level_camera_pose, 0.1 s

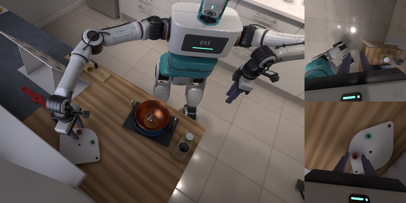R -295 816 325, 0 100 0, -19 0 -98, 52. L 425 650 457, 0 100 0, -32 0 -95, 34. Base. Camera 1647, 7 84 54, 100 -8 0
R426704331500600500481500402052 L606663364500600500468500405034 B500500500

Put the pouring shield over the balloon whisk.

R426704331500600500481500402012
